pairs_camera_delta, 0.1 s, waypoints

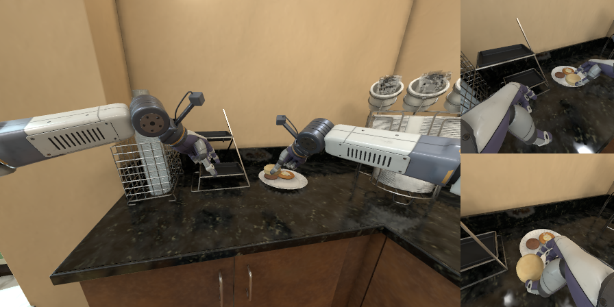R 176 55 589, -47 70 53, 54 -25 80, 34, tips 15 12 124, 15 79 125, 6 45 65, -10 42 58, -22 41 53. L -45 37 464, 56 80 23, -2 29 -96, 52, tips 15 -1 124, 15 -93 125, 6 -43 75, -10 -40 66, -21 -39 60. Base. Head 14 17. Camera 1231, 0 -96 -29

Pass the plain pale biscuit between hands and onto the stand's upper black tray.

R: position x=-42 y=-6 z=-36 rotation rx=+0.0 ry=-8.6 rz=-2.6 grip=-15 thumb thumb_x=+0 thumb_y=+7 thumb_z=-1 index index_x=+1 index_y=-7 index_z=-1 middle middle_x=+0 middle_y=+0 middle_z=+0 ring ring_x=+0 ring_y=+0 ring_z=+0 little little_x=+1 little_y=-1 little_z=+1 | L: position x=+0 y=-1 z=-1 rotation rx=+0.1 ry=-0.2 rz=+0.6 grip=+1 thumb thumb_x=+0 thumb_y=+0 thumb_z=+0 index index_x=+0 index_y=+0 index_z=+0 middle middle_x=+0 middle_y=+0 middle_z=-1 ring ring_x=+1 ring_y=+0 ring_z=+0 little little_x=+1 little_y=+0 little_z=+0 | base forward=-1 left=+0 turn_left=+0.0
